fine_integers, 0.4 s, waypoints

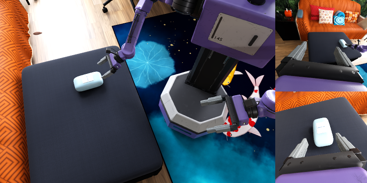R 280 -602 535, 57 -58 -57, -71 -70 0, 94. L 482 7 909, 45 -80 -40, -88 -48 -3, 94. Camera 846 -102 1592, -44 -20 -88, -44 90 2
28031,-60191,53450,23130,-9678,12046,9400,48208,663,90875,19279,-11619,12902,9400

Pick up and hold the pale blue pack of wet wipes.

29024,-61806,47688,23399,-9447,12116,9400,48211,662,90868,19275,-11623,12906,9400
